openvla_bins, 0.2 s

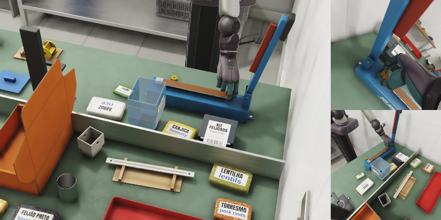R 232 -64 1672, -2 71 70, 0 70 -71, 29, tips 15 25 125, 24 69 126, 6 69 125, -10 41 63, -21 39 58. Base. Camera 2055, 4 -70 -71

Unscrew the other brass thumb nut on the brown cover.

128 129 126 125 158 158 77 128 128 128 128 128 128 128 128 128 128 128 129 128 128 129 128 128 128
